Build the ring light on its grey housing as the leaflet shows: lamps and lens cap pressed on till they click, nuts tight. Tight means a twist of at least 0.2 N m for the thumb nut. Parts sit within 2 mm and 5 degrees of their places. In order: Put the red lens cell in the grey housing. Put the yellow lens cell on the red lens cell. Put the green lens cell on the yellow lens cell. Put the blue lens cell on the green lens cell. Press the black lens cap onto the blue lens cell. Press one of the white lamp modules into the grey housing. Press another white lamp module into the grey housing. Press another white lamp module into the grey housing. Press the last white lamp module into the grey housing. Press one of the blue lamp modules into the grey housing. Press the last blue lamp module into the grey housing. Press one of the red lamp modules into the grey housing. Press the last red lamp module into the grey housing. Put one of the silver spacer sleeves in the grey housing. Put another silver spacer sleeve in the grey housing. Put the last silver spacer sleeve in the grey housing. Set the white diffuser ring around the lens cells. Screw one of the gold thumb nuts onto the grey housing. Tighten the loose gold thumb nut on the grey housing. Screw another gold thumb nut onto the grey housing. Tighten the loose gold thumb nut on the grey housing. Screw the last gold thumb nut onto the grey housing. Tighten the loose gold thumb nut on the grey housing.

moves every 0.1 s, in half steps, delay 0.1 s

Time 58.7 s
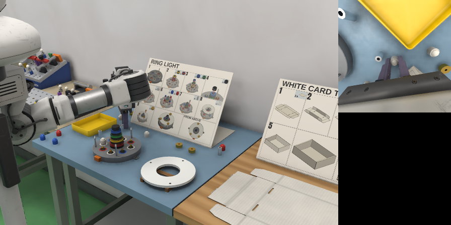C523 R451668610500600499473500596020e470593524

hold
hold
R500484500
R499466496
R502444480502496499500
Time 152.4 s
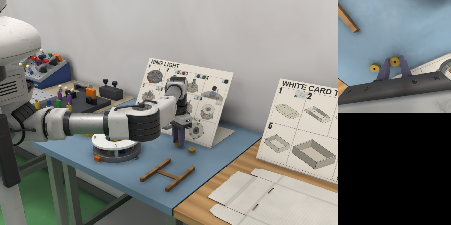C523 R506664563500600500441500580026e479602477

R406450523500460500500
R398456522500456500500
R395458524500454500500
R393460526498454501500
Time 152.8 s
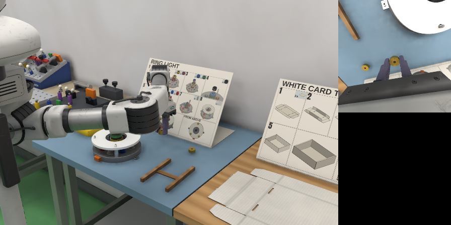C523 R488654567501600500422500562026e479597477

R394466527498454501500
R402474524500458500500
R425492517501468502500
R454510511500480503500
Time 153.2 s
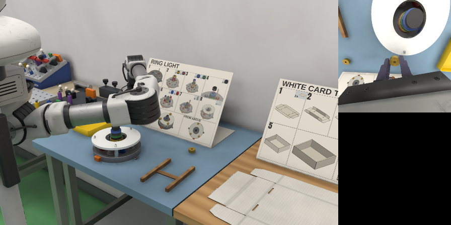C523 R466647573501600500406501534026e479592484

R478514505498490501500
R494506502500496500500
R500500500
hold
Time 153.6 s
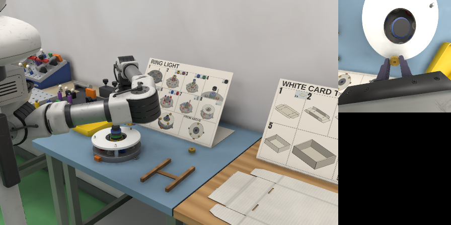C523 R460648574500600500403500524026e479593486

hold
R503506500
R506512498
R506516498
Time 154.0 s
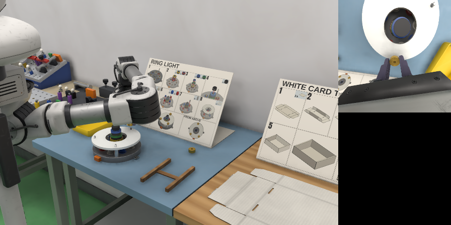C523 R460649574500600500403500524026e479594486

R502516499
R500512500
hold
R501502502
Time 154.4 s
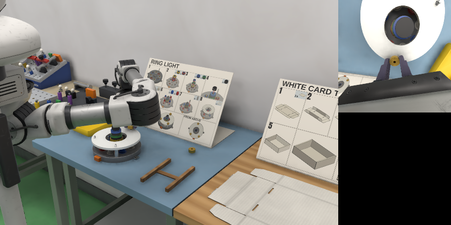C523 R461652574500600500403500524026e479595486

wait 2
R501504502500546500500e500502500
R501504502500592500500
R501504502500616500500
R501504502500618500500
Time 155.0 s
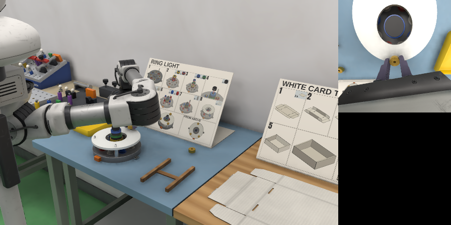C523 R460652574500600500415500552026e479595486

R501504502500618500500
R501504502500618500500
R501504502500618500500
R501504502500616500500e499490498
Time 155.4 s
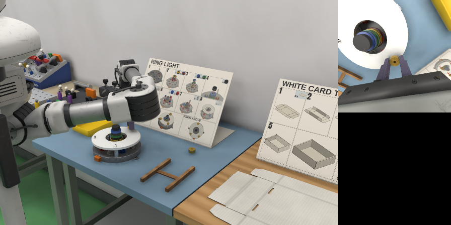C523 R460652574500600500481500598026e478591486

R500504500500616500500
R500504500500618500500
R500504500500618500500
R500504500500618500500
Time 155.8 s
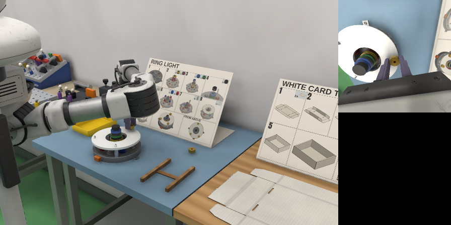C523 R461652574500600500560500580026e478588486

R500504500500618500500
R500504500500618500500
R500504500500616500500
R499506498500616500500
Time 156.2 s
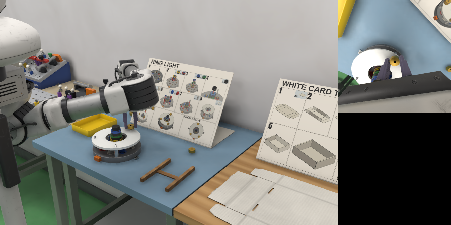C523 R461652574500600500600500509026e477584486

R499506498500618500500e496482501
R499506498500618500500
R497506500498618501500
R497506500498616501500
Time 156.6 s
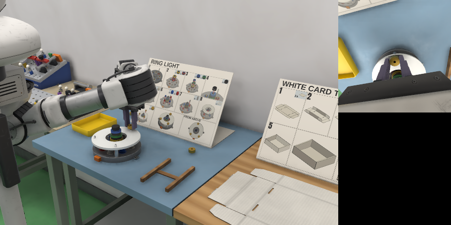C523 R461651574501600500574500433026e476579486

R497506500498616501500e498494501
R497506500500618500500e503510500
R497506500500618500500
R497506500498616501500e497492503
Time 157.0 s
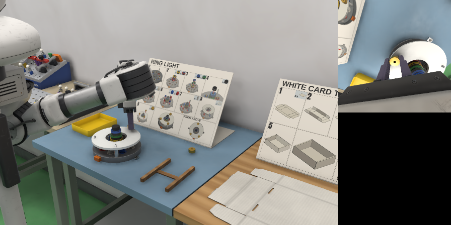C523 R461651574501600500501500400026e475577486

R497506500500616503500e503508500
R497506500501610502500
R497506500500572500500e501502502
R498506501500530500500
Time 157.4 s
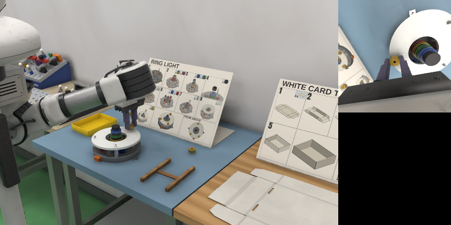C523 R461652574500600500428500431026e475576486

hold
hold
R498506501498500501510
R498506501498500501509
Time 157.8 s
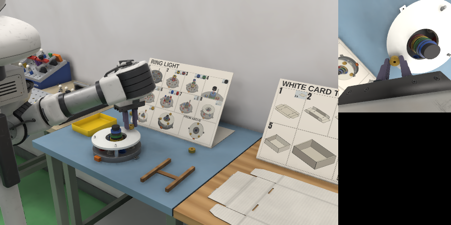C523 R461652574501600500420501441026e475576487

hold
hold
R498502501501492502500
R500498500501454502500
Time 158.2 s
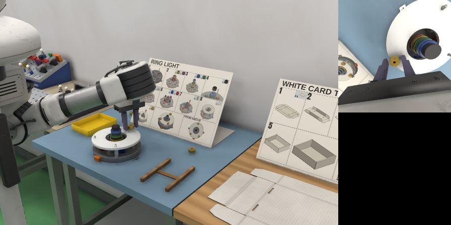C523 R461652574500600499420500441035e475576487

R500498500502412499500
R500500500502388499500
R500500500500384500500
R500500500500382500500
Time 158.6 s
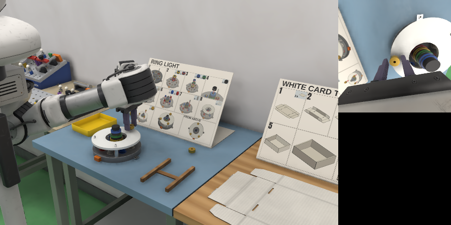C523 R461652574500600500460500408035e476580486

R500500500500382500500
R500500500500384500500
R502500499500384500500
R500500500502384499500
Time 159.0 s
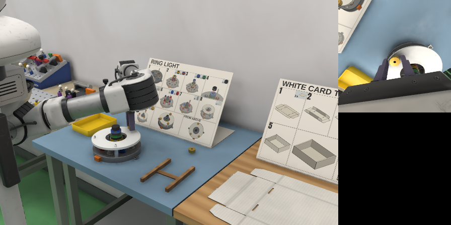C523 R461652574500600500541500409035e477584486

R500500500502384499500
R500500500500382500500e504524499
R500500500500382500500
R500500500500384500500
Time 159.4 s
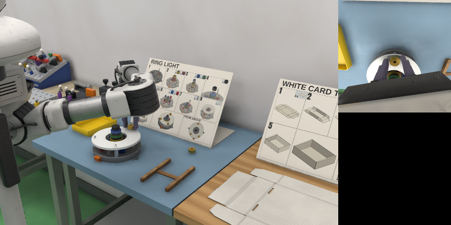C523 R461652574500600500595500470035e478589486

R500498500500384500500
R500500500500384500500
R500500500500382500500
R501500502500382500500
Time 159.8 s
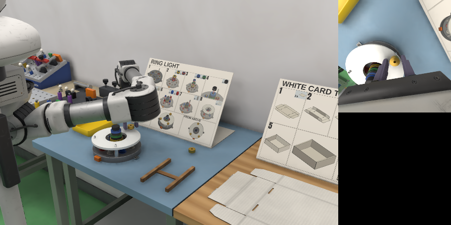C523 R461652574500600500586500551035e478592486

R500500500500384500500
R500500500500384500500
R500500500500384500500
R500500500500382500500
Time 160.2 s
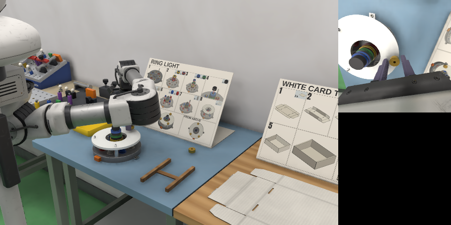C523 R461652574500600500520500598035e479595486

R500500500500382500500
R502500499502384499500
R500500500502384499500e502518499
R500500500500384500500
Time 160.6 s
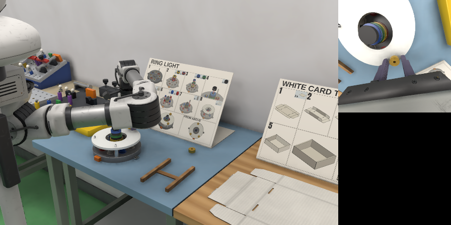C523 R461652574500600500440500580035e479597486

R500500500500390500500
R500500500499430498500
R500500500499472498500
hold
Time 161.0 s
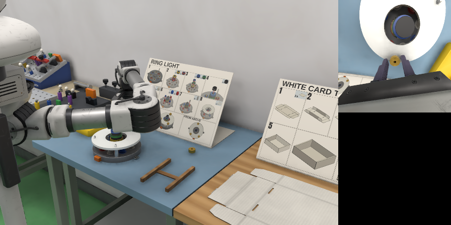C523 R461652574500600500402500522035e479600486

hold
R500500500500500500465
hold
hold
